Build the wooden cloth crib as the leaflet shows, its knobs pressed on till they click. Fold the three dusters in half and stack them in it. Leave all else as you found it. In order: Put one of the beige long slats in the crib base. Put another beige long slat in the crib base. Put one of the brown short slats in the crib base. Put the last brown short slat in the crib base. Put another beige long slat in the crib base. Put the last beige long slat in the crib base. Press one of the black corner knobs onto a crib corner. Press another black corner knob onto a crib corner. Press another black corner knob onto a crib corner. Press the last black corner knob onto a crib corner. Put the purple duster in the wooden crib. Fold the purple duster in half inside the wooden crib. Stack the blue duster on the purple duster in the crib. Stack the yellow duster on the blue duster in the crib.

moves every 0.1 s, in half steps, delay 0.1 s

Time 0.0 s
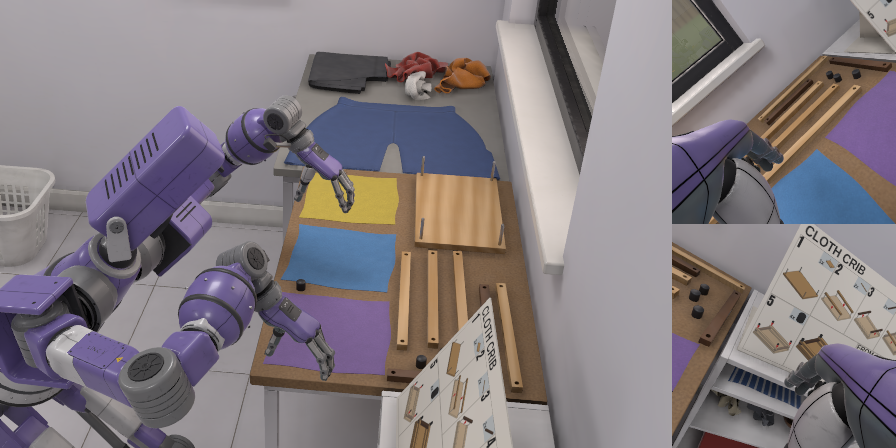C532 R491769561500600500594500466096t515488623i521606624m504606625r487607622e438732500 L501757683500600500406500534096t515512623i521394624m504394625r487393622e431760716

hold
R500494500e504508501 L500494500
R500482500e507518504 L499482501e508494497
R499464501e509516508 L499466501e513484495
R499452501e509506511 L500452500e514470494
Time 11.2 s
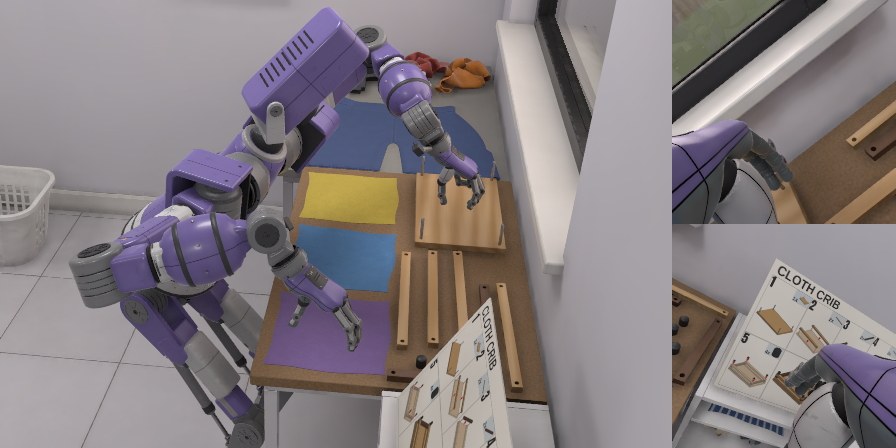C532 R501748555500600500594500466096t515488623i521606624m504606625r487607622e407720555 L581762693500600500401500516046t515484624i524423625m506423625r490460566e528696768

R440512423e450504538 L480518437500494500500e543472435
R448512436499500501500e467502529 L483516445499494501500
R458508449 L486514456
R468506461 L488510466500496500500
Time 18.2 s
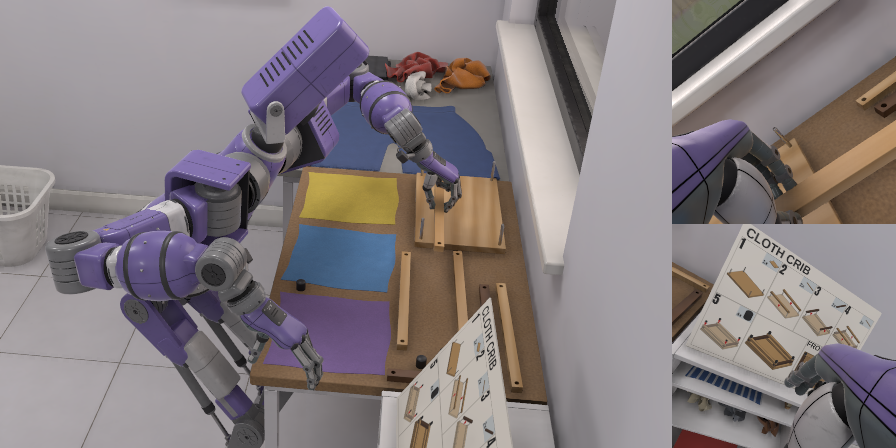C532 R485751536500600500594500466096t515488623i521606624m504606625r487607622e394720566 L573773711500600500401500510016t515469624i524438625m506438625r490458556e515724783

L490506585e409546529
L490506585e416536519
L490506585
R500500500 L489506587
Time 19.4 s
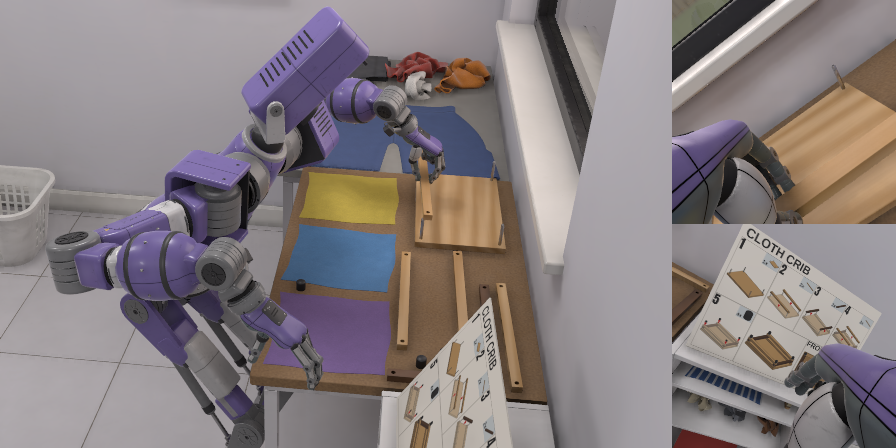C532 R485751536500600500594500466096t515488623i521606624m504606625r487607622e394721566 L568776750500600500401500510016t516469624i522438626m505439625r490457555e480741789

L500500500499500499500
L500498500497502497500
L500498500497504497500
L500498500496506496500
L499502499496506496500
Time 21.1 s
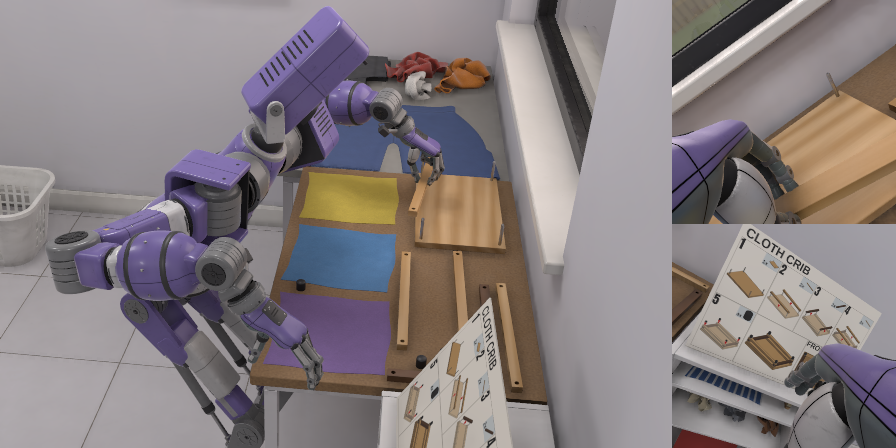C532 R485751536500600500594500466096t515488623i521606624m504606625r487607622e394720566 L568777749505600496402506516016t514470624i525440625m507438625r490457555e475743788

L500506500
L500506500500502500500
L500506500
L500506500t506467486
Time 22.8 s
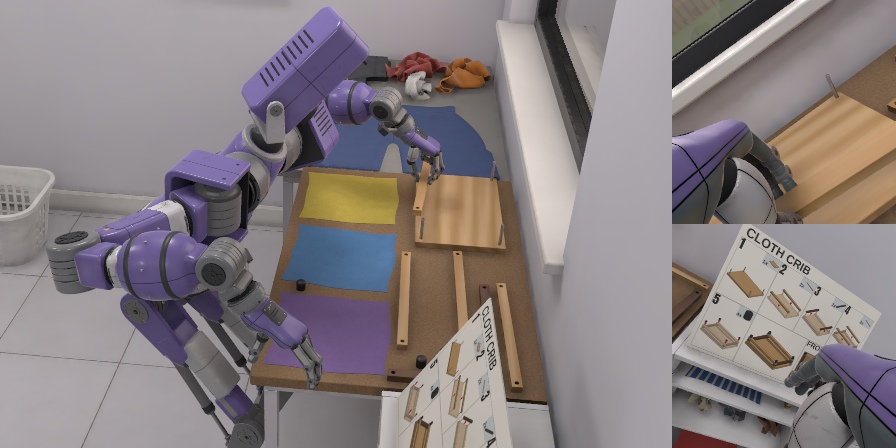C532 R485751536500600500594500466096t515488623i521606624m504606625r487607622e394720566 L568776749505600496402506516017t515470624i524439625m506438625r490457555e475743788

L501496499506490503500i498508498
L501498499504492501500t502486496m500505498
L500500500
hold
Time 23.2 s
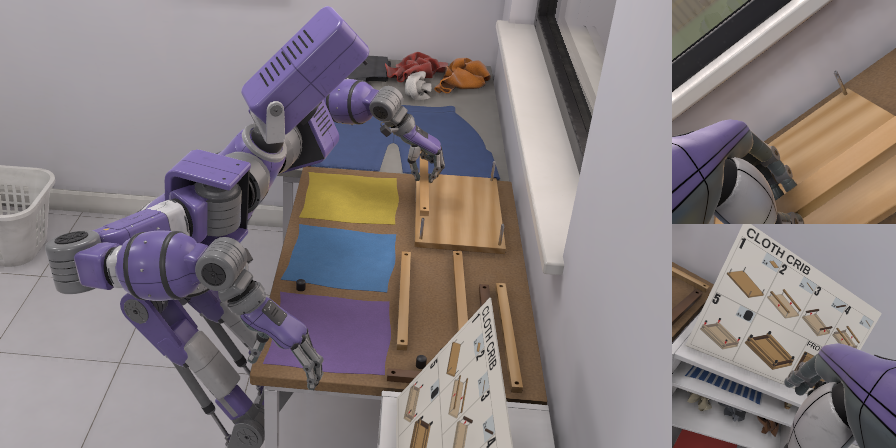C532 R485751536500600500594500466096t515488623i521606624m504606625r487607622e394720566 L568775749505600499401505510017t516471624i524438626m507438625r490457555e477742789

hold
Lt501487496
hold
Li499508497
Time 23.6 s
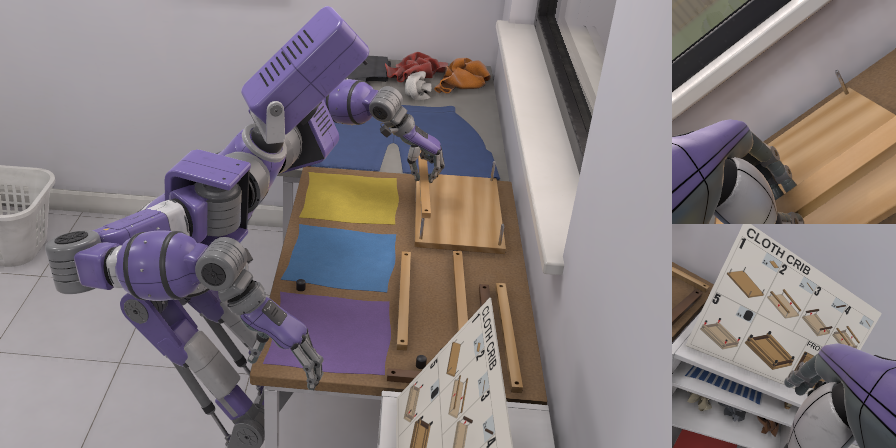C532 R485751536500600500594500466096t515488623i521606624m504606625r487607622e394720566 L568775749505600499401505510017t516471624i523438626m506438625r490457555e477742789

hold
hold
hold
hold
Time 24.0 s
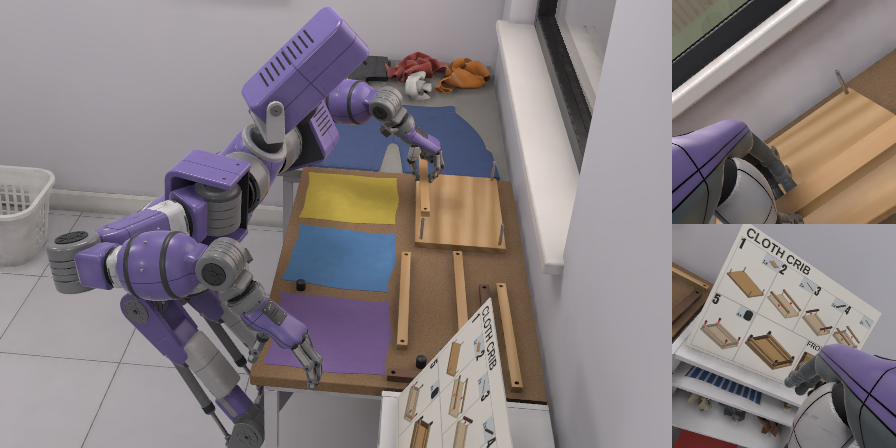C532 R485751536500600500594500466096t515488623i521606624m504606625r487607622e394720566 L568775749505600499401505510017t516471624i523439625m506439625r490457555e477742789

hold
hold
hold
hold
hold
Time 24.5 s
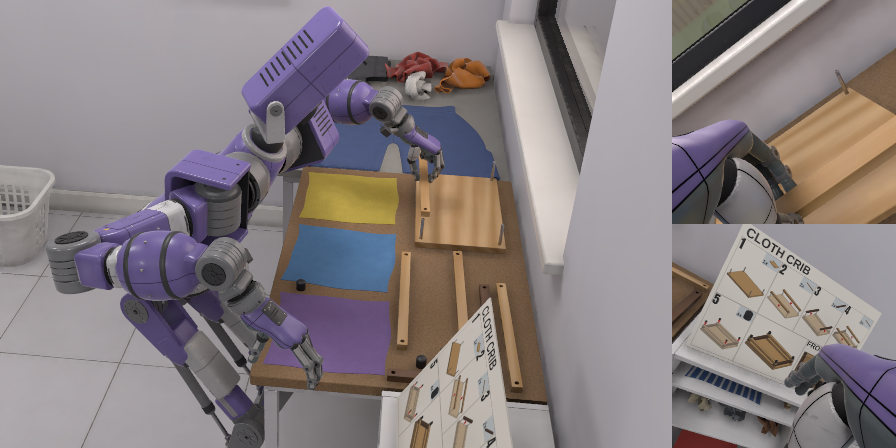C532 R485751536500600500594500466096t515488623i521606624m504606625r487607622e394720566 L568775749505600499401505510017t516471624i523439625m506438625r490457555e477742789

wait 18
Lt500486497i499507498m500504499
hold
hold
hold
hold
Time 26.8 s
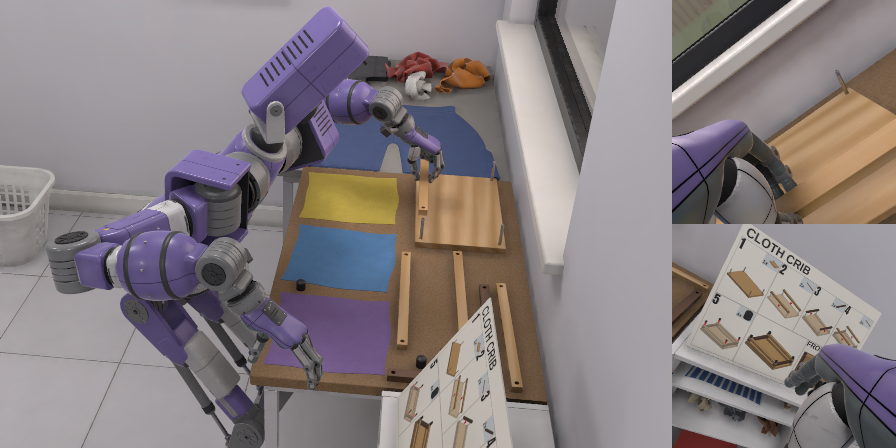C532 R485751536500600500594500466096t515488623i521606624m504606625r487607622e394720566 L568775749505600499401505510017t515470625i524438625m507438626r490457555e477742789

hold
hold
Lt501493498i499504499m500503499
Lt500500499i500501500m500501500
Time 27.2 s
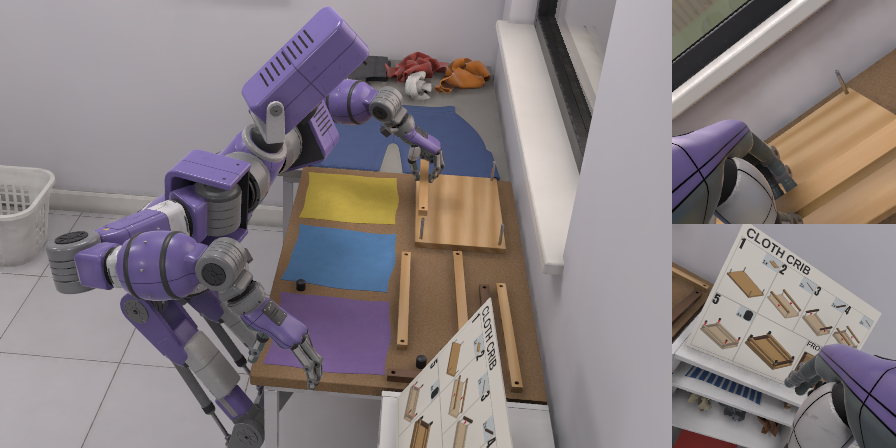C532 R485751536500600500594500466096t515488623i521606624m504606625r487607622e394720566 L568775749505600499401505510017t515470625i524438625m507438626r490457555e477742789

Lt500501500i500499500m500499500
hold
hold
Lr500500501
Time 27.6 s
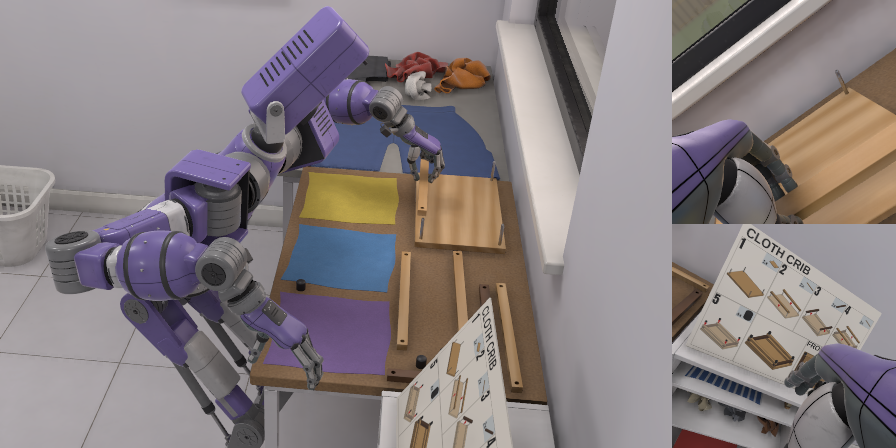C532 R485751536500600500594500466096t515488623i521606624m504606625r487607622e394720566 L568775749505600499401505510021t515473625i524437626m507437626r490457555e477742789

Lt500499500r500502504
Lt500498500r500503506
Lr500503507
Lr500501506
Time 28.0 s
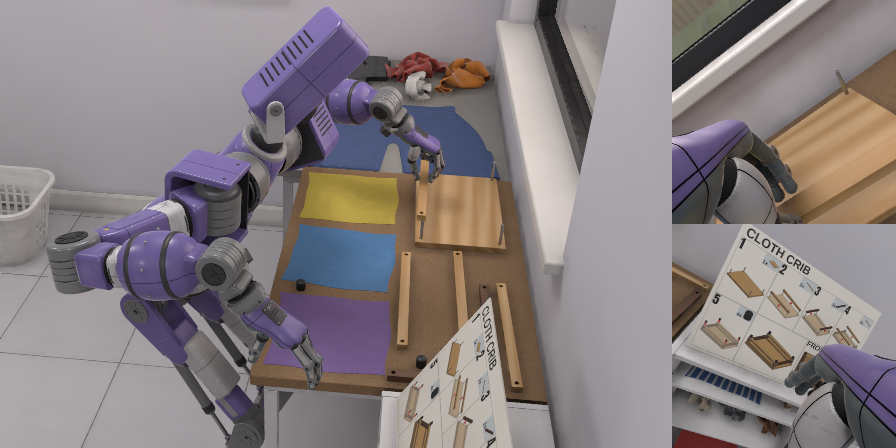C532 R485751536500600500594500466096t515488623i521606624m504606625r487607622e394720566 L568775749505600499401505510019t515471625i524437626m507437626r490459559e477742789

Lr500500504
hold
hold
hold
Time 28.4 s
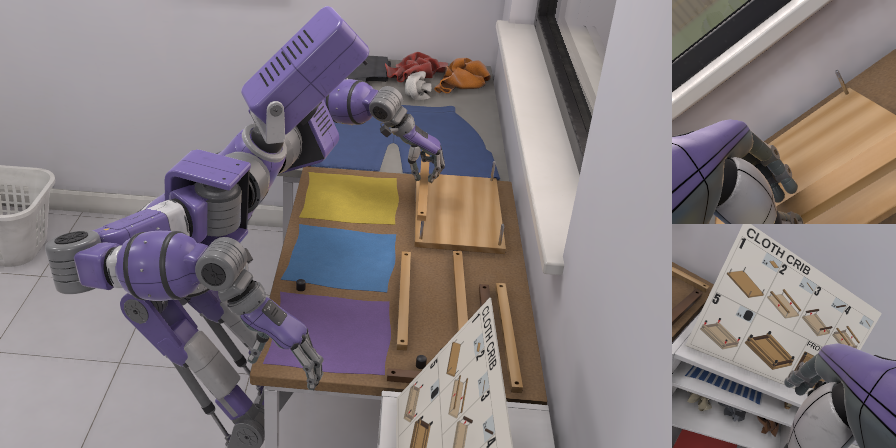C532 R485751536500600500594500466096t515488623i521606624m504606625r487607622e394720566 L568775749505600499401505510018t515470625i524437626m507437626r490460565e477742789

hold
Lr500500501
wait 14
Lt500504500i500495500m500496500
Lt500510500i500490500m500490500
hold
Li500494500
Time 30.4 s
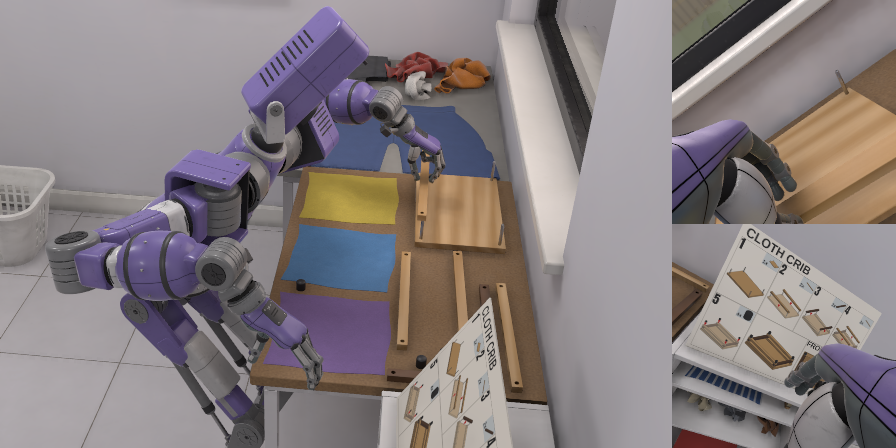C532 R485751536500600500594500466096t515488623i521606624m504606625r487607622e394720566 L568775749505600499401505510025t515473625i524433626m507433626r490460566e477742789

hold
hold
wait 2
L500502500
L500506500500500503500
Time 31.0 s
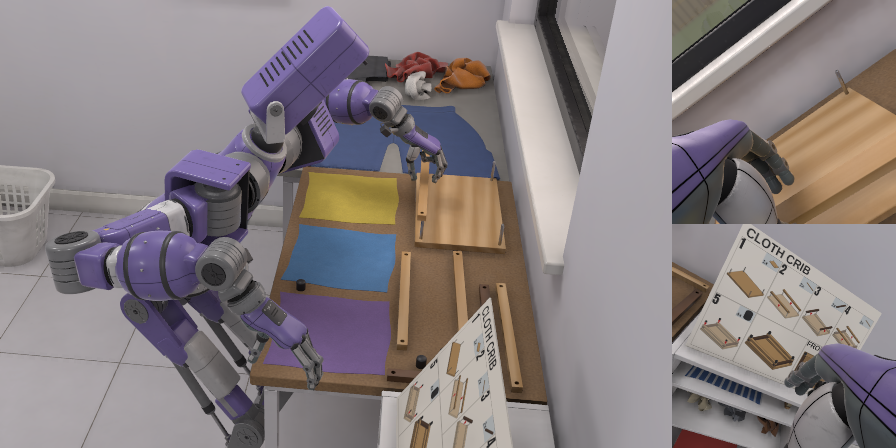C532 R485751536500600500594500466096t515488623i521606624m504606625r487607622e394720566 L568775749505600499401505510038t515480625i524427626m507427626r490460566e477742789

L500510500500500506500
L501514499502502507500
L500516500500502506500
L500514500
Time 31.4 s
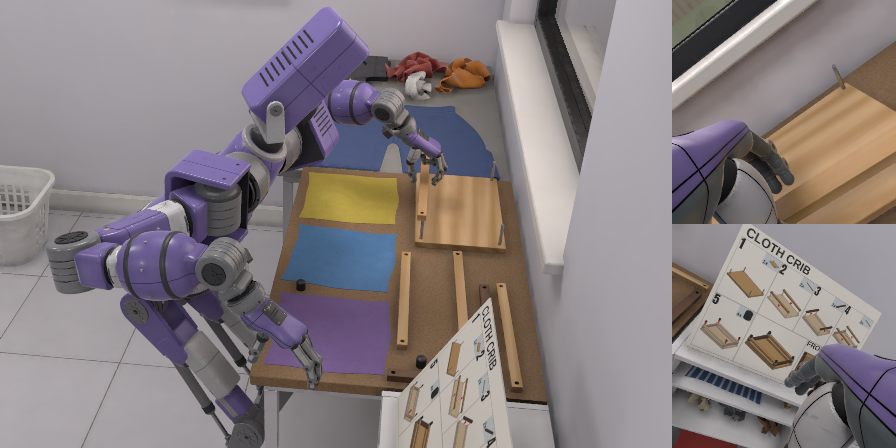C532 R485751536500600500594500466096t515488623i521606624m504606625r487607622e394720566 L568777749501600500401501510038t515480625i524427626m507427626r490460566e479742789

L500508500
hold
hold
L500500500501500501500t500495500i500503500m500504500
Lt500493500i500506500m500506500
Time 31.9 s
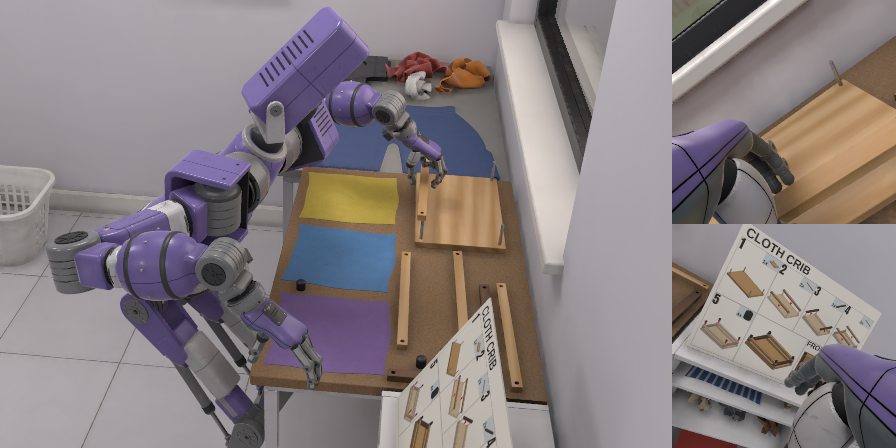C532 R485751536500600500594500466096t515488623i521606624m504606625r487607622e394720566 L568779749500600500401500510038t515480625i524427626m507427626r490460566e479742789

Lm500506500
Lt500494500i500506500m500506500
Lt500494499i500503500m499503499
Lt501482494i499509497m499509496r500500498
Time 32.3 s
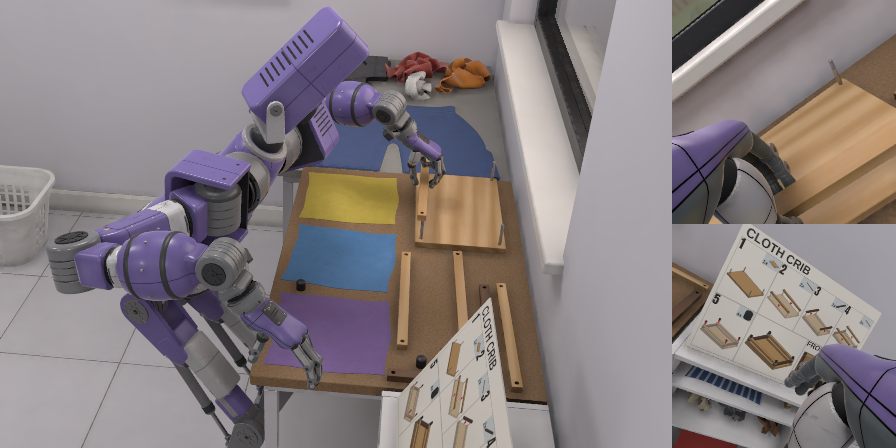C532 R485751536500600500594500466096t515488623i521606624m504606625r487607622e394720566 L568779749500600500401500510024t515473625i524433626m507433626r490460566e479741789

Lt500496499i500503499m500503499r500500501
Lt500501500i500501500m500501500r500500501
Lt500495499i500504499m500503499r499500500
Lt501485495i499507498m500507497r500500497
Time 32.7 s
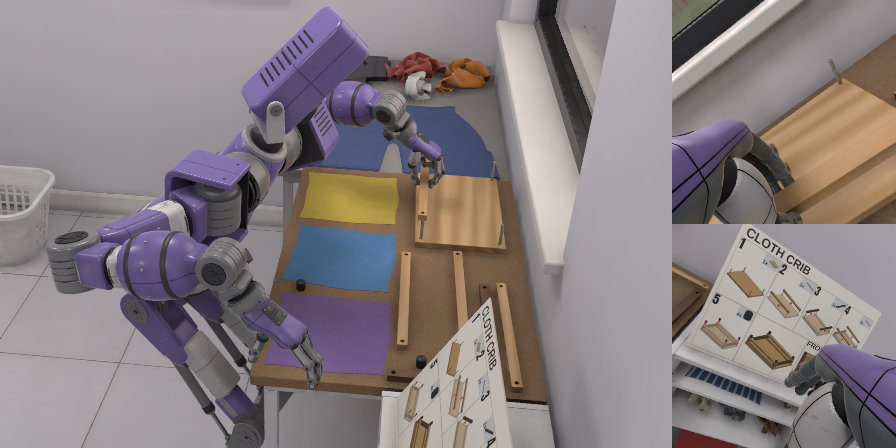C532 R485751536500600500594500466096t515488623i521606624m504606625r487607622e394720566 L568779749500600500401500510019t515470624i524435625m506435625r490460566e479741789

Lt502482495i499508498m500508497
Lt502485495i499507498r500500497
Lt501487496m499507498r500500497
Lt501489497i499506498m499506498
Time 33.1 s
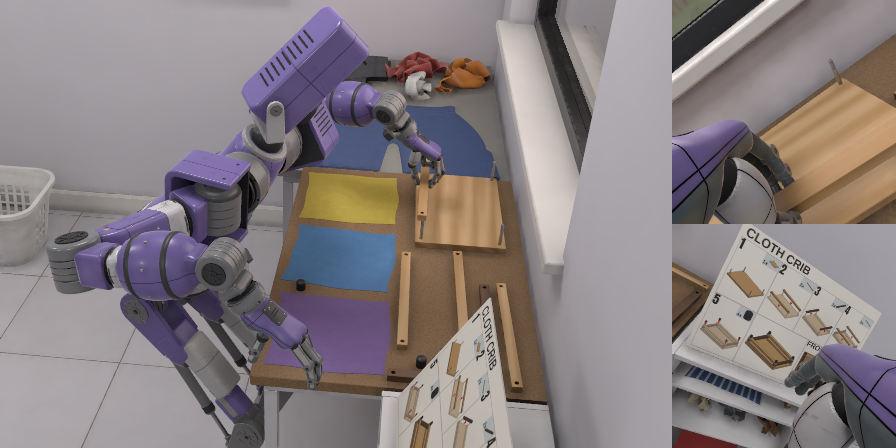C532 R485751536500600500594500466096t515488623i521606624m504606625r487607622e394720566 L568779749500600500401500510017t515468624i524436625m507436625r490460563e479741789

Lt501491497m499505498r500500497
Lt501492498i499504499r500499497
Lt501493498m500504498
Lt501491498m500504499r500499497
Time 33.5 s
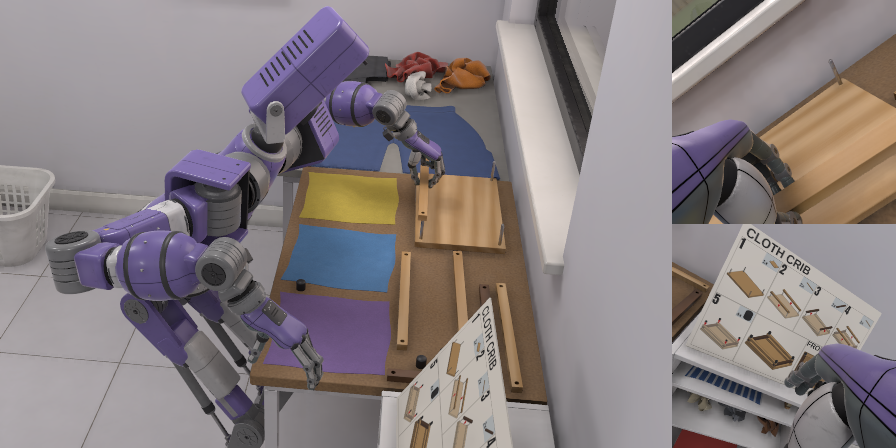C532 R485751536500600500594500466096t515488623i521606624m504606625r487607622e394720566 L568779749500600500401500510018t515469624i524436625m506436625r490459559e479741789

L500498500498498496500r500499498
L499498501498496493500r500499498
L499498501t500492498r500499499
Lt500493498i500504499m500503498r500499499
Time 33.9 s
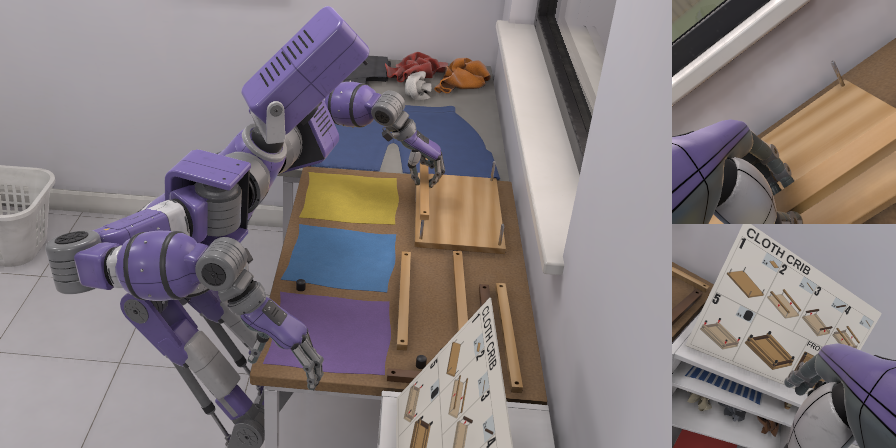C532 R485751536500600500594500466096t515488623i521606624m504606625r487607622e394720566 L568779750502600500400502509018t516469624i524436625m506436625r490458557e478742789

Lt500495499i500503500m500503499r500499500
Lt500496499m500502499r500500501
hold
Lt500496499i499502499r500501502
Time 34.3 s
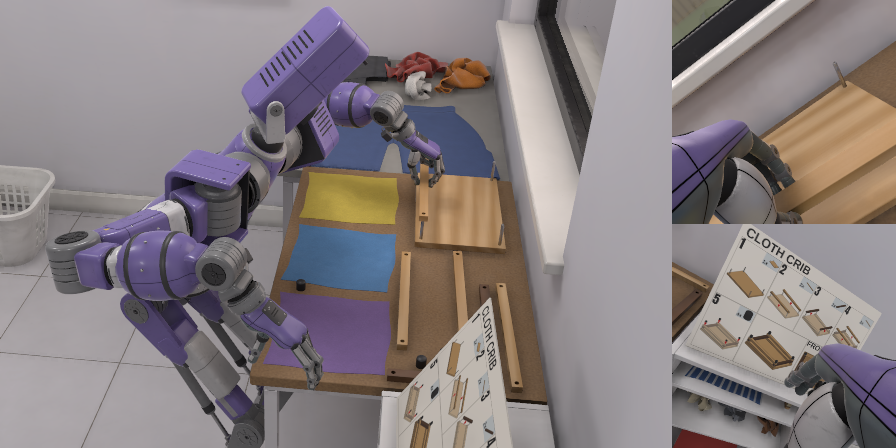C532 R485751536500600500594500466096t515488623i521606624m504606625r487607622e394720566 L568778750503600499400503509019t515469624i524436626m506435625r490457556e477742789

Lt500498499i500501499m500501499r500501502
Lm500501500r500501503
Lr500501503
Lt501493498i499503499m500503499
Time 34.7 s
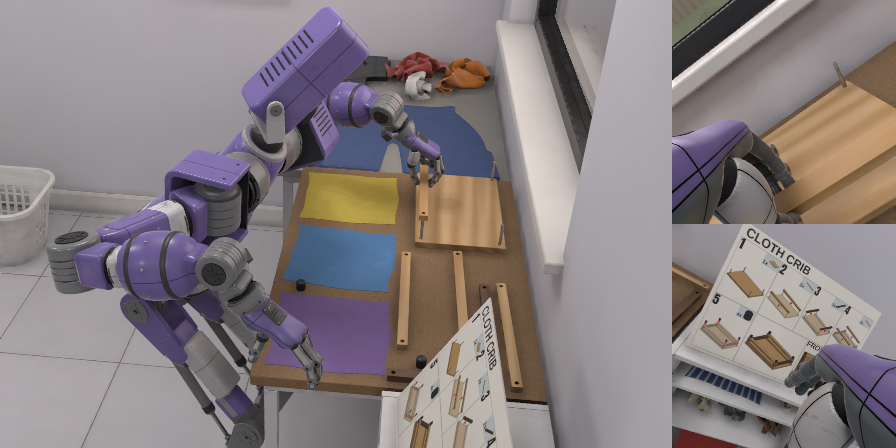C532 R485751536500600500594500466096t515488623i521606624m504606625r487607622e394720566 L568778750503600500400503509019t515470624i524436625m506435625r490458559e477742789

Lt501488497i499505499m500506498r500500501
Lt501485496i499507498m500507497r500499498
L500500500t501484495i499508498m500508497
L500502500500498500500t501486496m499507497r500499497
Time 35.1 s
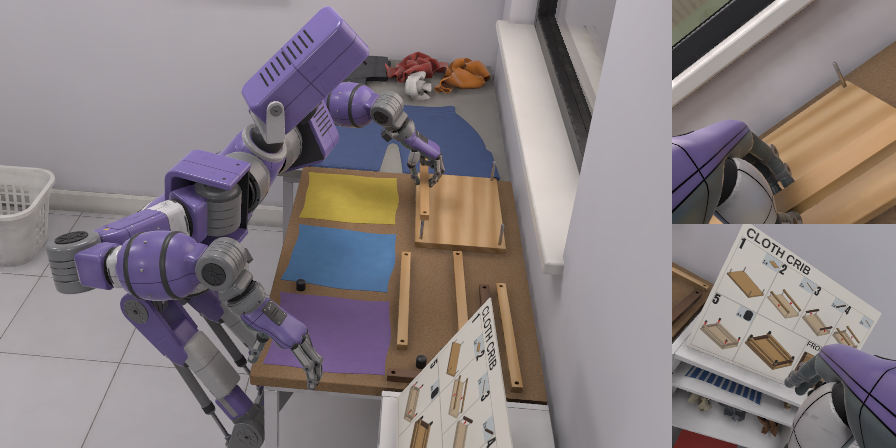C532 R485751536500600500594500466096t515488623i521606624m504606625r487607622e394720566 L568778750503600500400503509017t515468624i524436625m507436625r490458560e477742789

L500504500t501488497i499507499r500499497
L500504500t501490497i499506498m499506498
L500504500t501491498i499505499m500505499
L499504501t501493498i500503499m500503499
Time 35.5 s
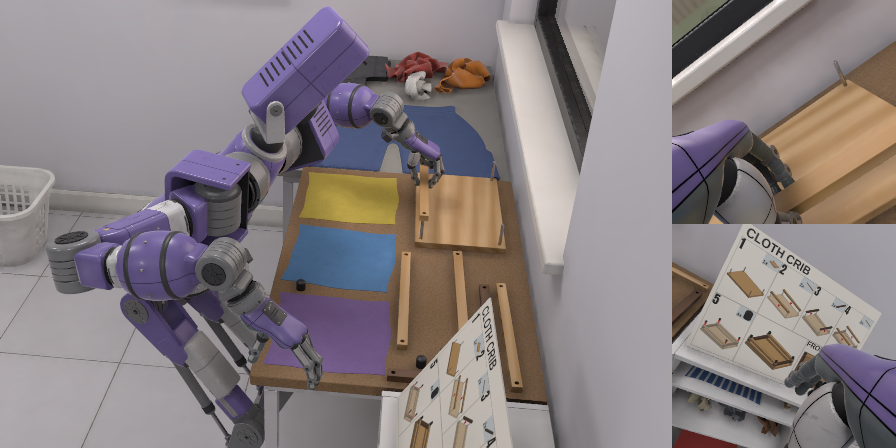C532 R485751536500600500594500466096t515488623i521606624m504606625r487607622e394720566 L568779750503600500400503508017t515469624i524437625m506436625r490457557e477742789

L500504500t501495499i500502499
Lt501496499m500502499r500501501
Lt500498499i500501499r500501502
Lt500497499r500501503
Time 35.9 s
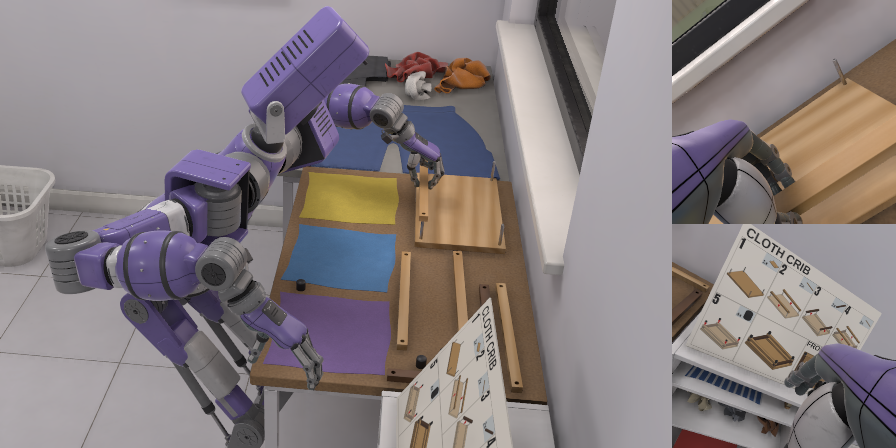C532 R485751536500600500594500466096t515488623i521606624m504606625r487607622e394720566 L568780750503600500400503508018t515470624i524436625m506436625r490457556e477742789

Lt501493499i499503500m500503499
L500502500t501489497i499505499m500505498r500500501
L500504500t502485496i499507499m500507498r500499498
L500510500t501488497i499505499m500506498
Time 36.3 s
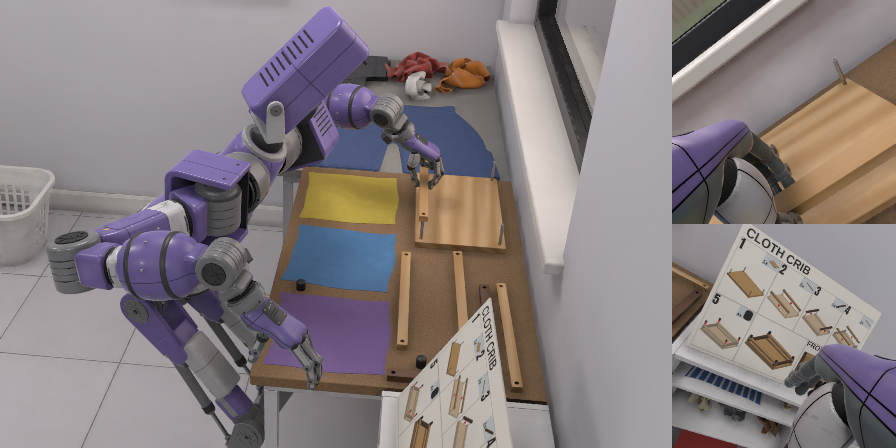C532 R485751536500600500594500466096t515488623i521606624m504606625r487607622e394720566 L568780750503600500400503508018t515469624i523436625m506436625r490458559e477742789

L500512500t501491498i500504499m500504498e499494501
L500516500t501494498i500503499m499503498r500500499
L500520500t501496499i500502499m499502499
L500522500t500497499i500501499r500501501
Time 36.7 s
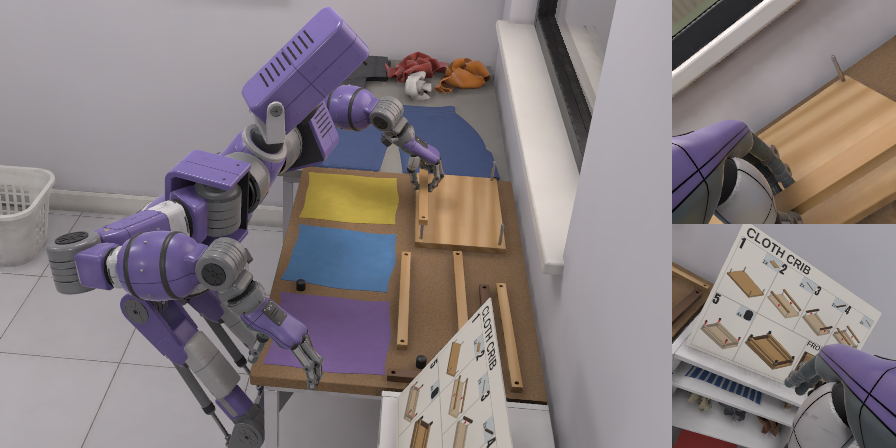C532 R485751536500600500594500466096t515488623i521606624m504606625r487607622e394721566 L568782750503600500400503508018t515469624i524436625m507436625r490457557e477742789

L499522501m500501500r500501502
L499522501t501494499i499502500m500503499
L500522500t501491498i499504500m500504499
L500522500t501489497i499505499m500505498r500499499
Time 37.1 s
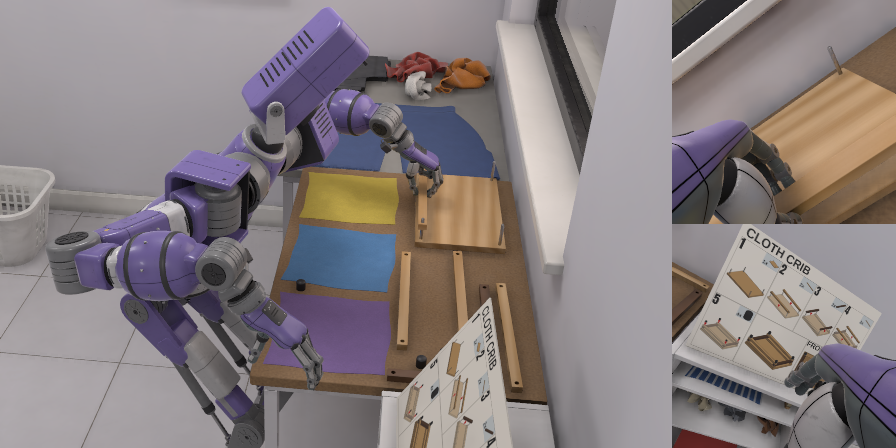C532 R485751536500600500594500466096t515488623i521606624m504606625r487607622e394721566 L568787750503600499400503508019t515470624i524436625m506435625r490458558e476742789

L500520500t501492498r500499498
L500518500t501494499i500504499m500504499
L500514500t501496499i500503499m500503499
L500512500t500496499i500502499m500502499r500501501
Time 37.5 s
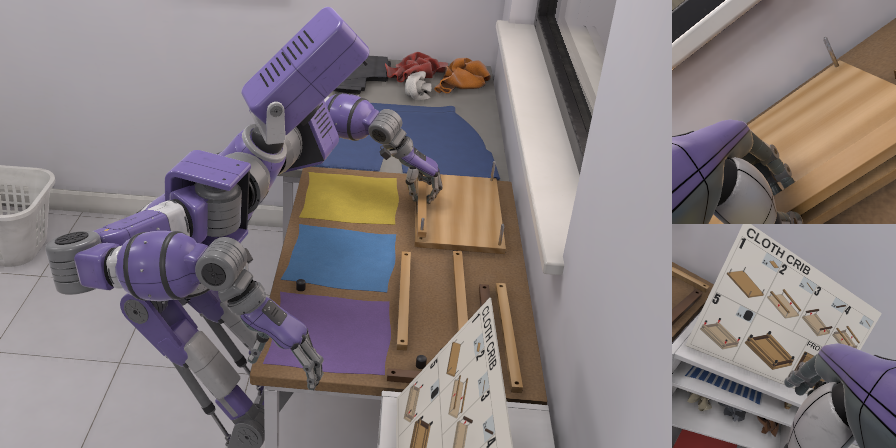C532 R485751536500600500594500466096t515488623i521606624m504606625r487607622e394721566 L568791750503600500400503508018t515469624i524436625m506436625r490457557e476743789

L500508500t500497499r500501503
L500504500t500497499i500501500m500501500r500501504
Lr500501504
Lt501493499i499502500m500503500
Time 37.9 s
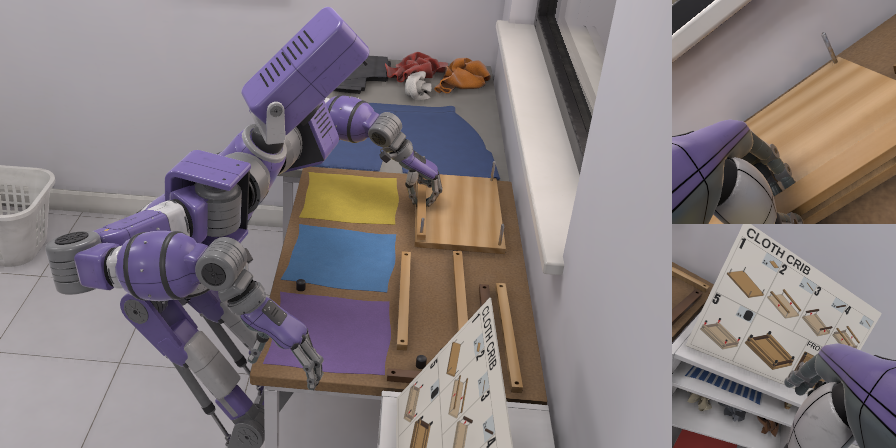C532 R485751536500600500594500466096t515488623i521606624m504606625r487607622e394721566 L568793750503600500400503508019t515470624i524436625m506436625r490458559e476743788

Lm500503499r500500499
Lt500496499r500500499
Lt500499500i500501500m500501500
Lt500501500i501500500m500499500r500500501
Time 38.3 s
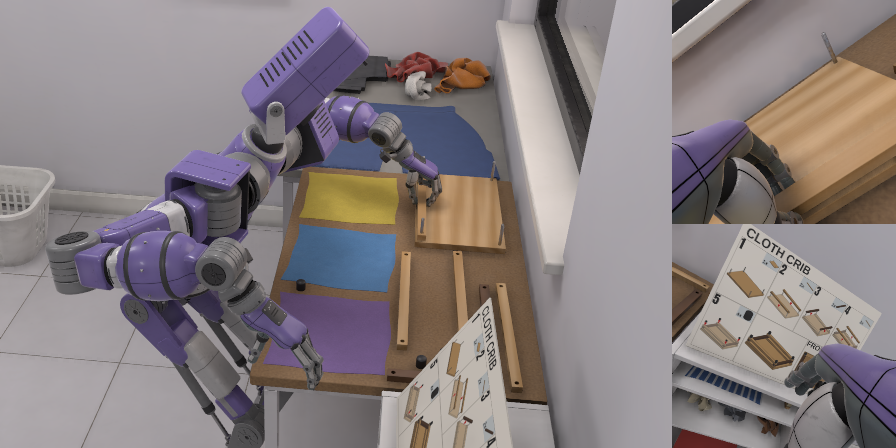C532 R485751536500600500594500466096t515488623i521606624m504606625r487607622e394721566 L568793750503600500400503508019t515470625i523436626m506436626r490459560e476743788

Lt500502500i501498500m500498500
Lt500502500i500497500m500497500
Lt500503500i500497500m500497500
Lt500505500i500495500m500495500r500500501
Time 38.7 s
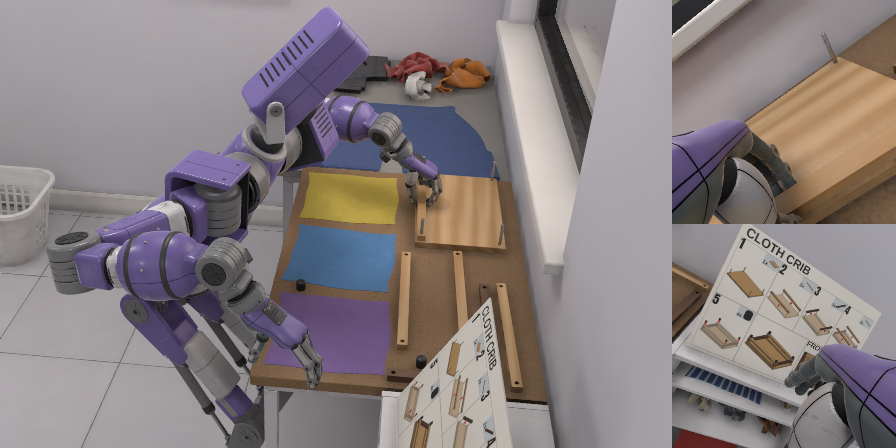C532 R485751536500600500594500466096t515488623i521606624m504606625r487607622e394721566 L568793750503600500400503508023t515472625i524434626m506434626r490459561e476743788

Lt500508500i500492500m500493500r500501503
Lr500501504
hold
Li500499500r500500502
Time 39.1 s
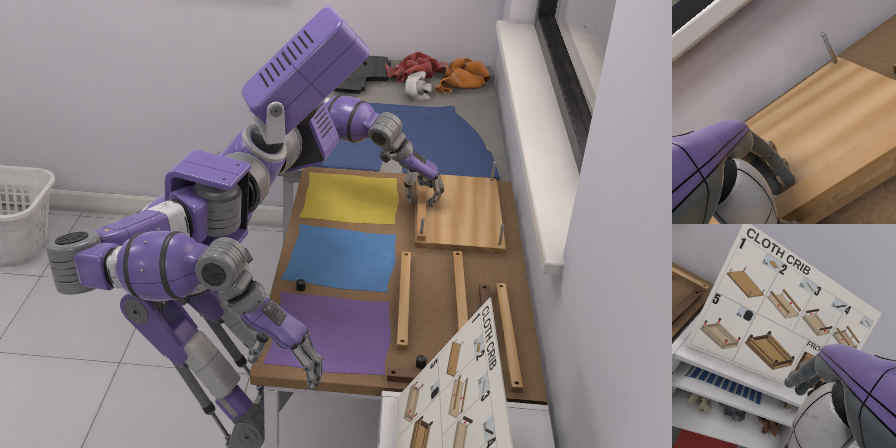C532 R485751536500600500594500466096t515488623i521606624m504606625r487607622e394721566 L568793750503600500400503508037t515479625i524427626m506427626r490460564e476743788

hold
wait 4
L501488499
L503474500501500501500
L504456498500502503500
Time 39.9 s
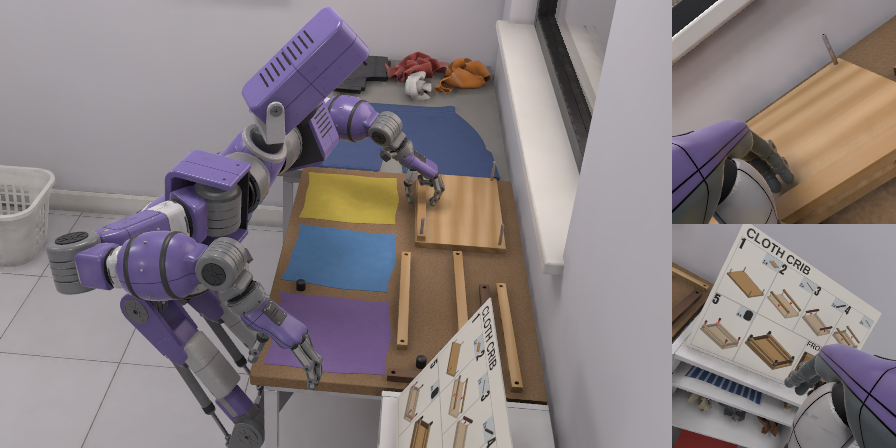C532 R485751536500600500594500466096t515488623i521606624m504606625r487607622e394721566 L568792750503600500400503508039t515480625i524426626m507426626r490460566e476743788

L507448490500502506500
L515448470
L524454449
L531464430
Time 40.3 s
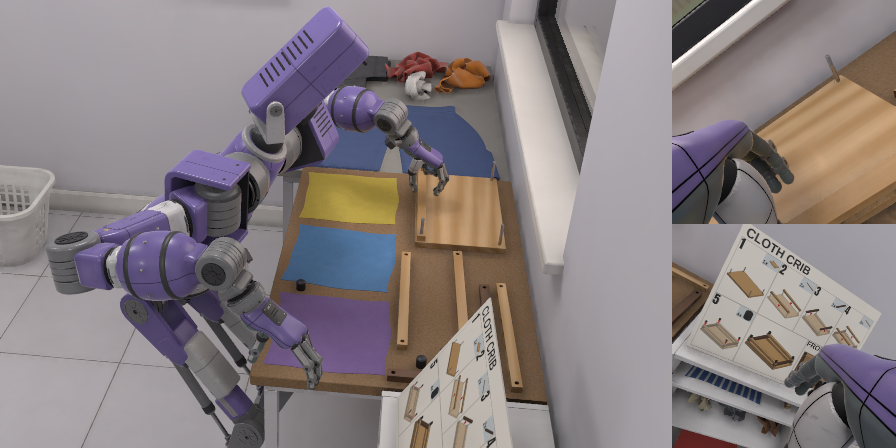C532 R485751536500600500594500466096t515488623i521606624m504606625r487607622e394721566 L570782746500600500400500509039t515480625i524426626m507426626r490460566e481741789

L535472417
L535476412
L535478412
L534480413
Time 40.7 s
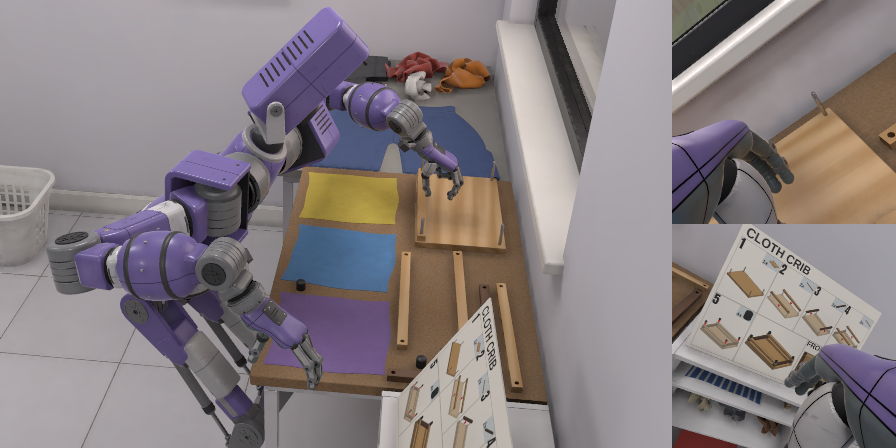C532 R485751536500600500594500466096t515488623i521606624m504606625r487607622e394721566 L577776729500600500400500509039t515480625i524426626m507426626r490460566e499734788

L531482413
L525486410
L518494409
L511502405e584456442
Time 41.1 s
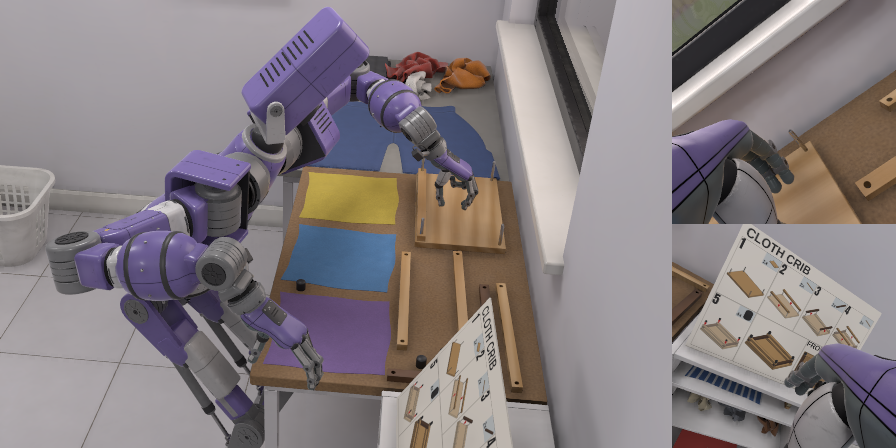C532 R485751536500600500594500466096t515488623i521606624m504606625r487607622e394721566 L583773711500600500400500509039t515480625i524426626m507426626r490460566e518722781

L504510407e578466436
L499514405e576470426
L500514408e571474421
L498516404e568476415
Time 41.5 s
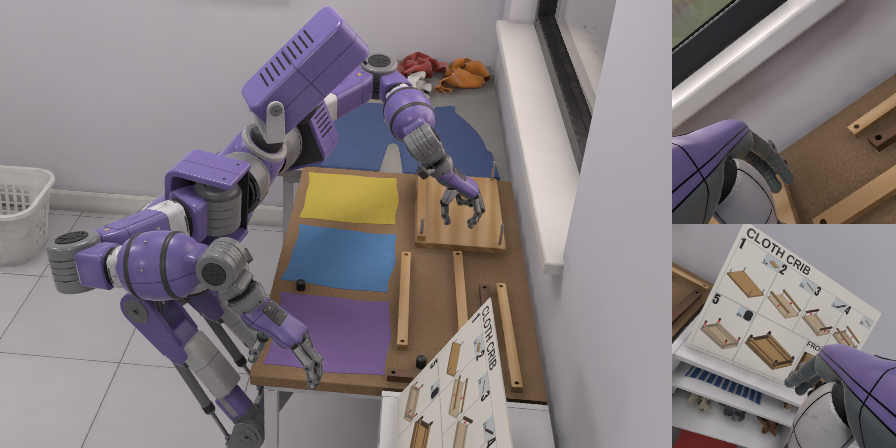C532 R485751536500600500594500466096t515488623i521606624m504606625r487607622e394720566 L583775692500600500400500508039t515480625i524426626m507426626r490460566e535714768

L497516405e560484414
L497514405e555490411
L497516405
L497522411
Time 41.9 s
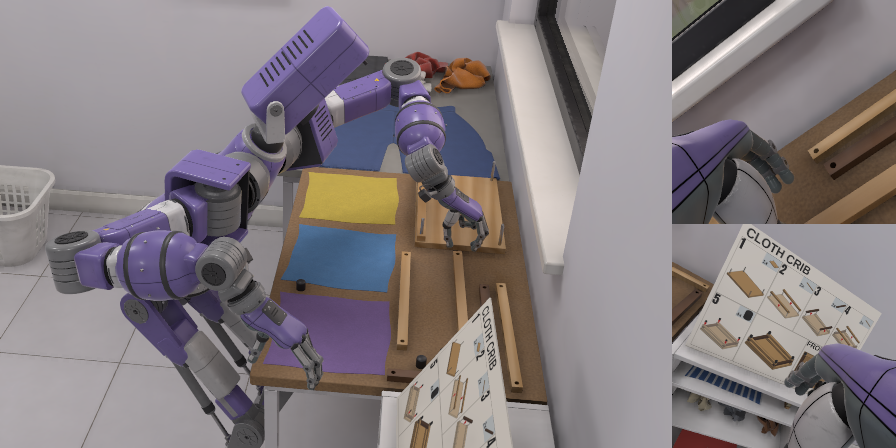C532 R485751536500600500594500466096t515488623i521606624m504606625r487607622e394720566 L583778673500600500400500509039t515480625i524426626m507426626r490460566e548710750

L495528415
L496536432
L496542452
L498538470
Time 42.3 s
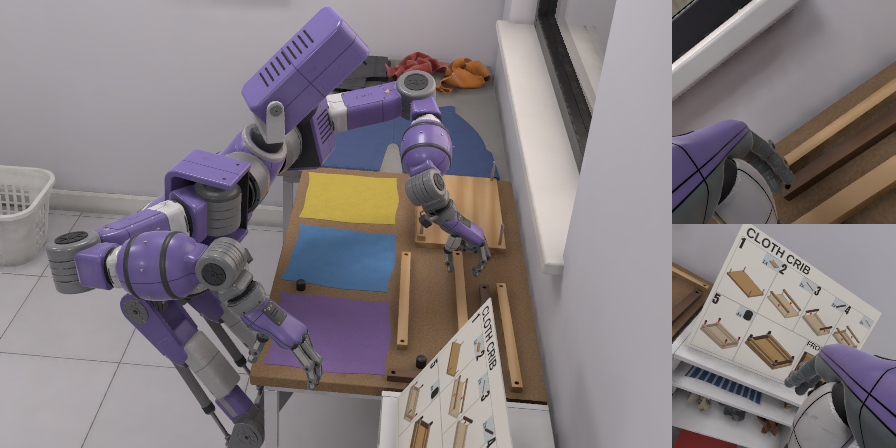C532 R485751536500600500594500466096t515488623i521606624m504606625r487607622e394720566 L582784657500600500400500509039t515480625i524426626m507426626r490460566e555711732

L498530482
L500516489
hold
hold
